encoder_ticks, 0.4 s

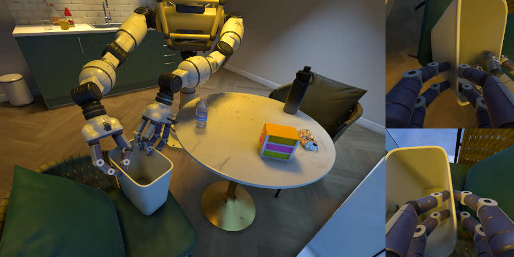R joints 70 14 -45 28 -112 58 -133, 1128 -314 681, 47 36 -80, 66 -75 5, 0, tips 29 -10 233, 29 12 234, -29 13 234, -29 -10 233. L joints 73 -16 -69 29 -123 55 0, 994 -215 678, 42 -32 -85, 61 -59 53, 0, tips 29 13 234, 29 -11 234, -29 -10 233, -29 17 234. Torso joints 522. Camera 1674 -49 1293, -81 6 -58, 4 100 4
2839,2211,1539,2364,772,2711,537,0,29,-10,233,29,12,234,-29,13,234,-29,-10,233,2876,1871,1260,2378,649,2676,2046,0,29,13,234,29,-11,234,-29,-10,233,-29,17,234,522

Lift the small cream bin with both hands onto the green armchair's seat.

2834,2212,1535,2368,767,2702,542,0,29,5,226,29,-19,218,-29,-15,220,-29,16,221,2868,1883,1253,2404,638,2666,2061,0,29,-6,225,29,17,220,-29,14,221,-29,-8,222,523
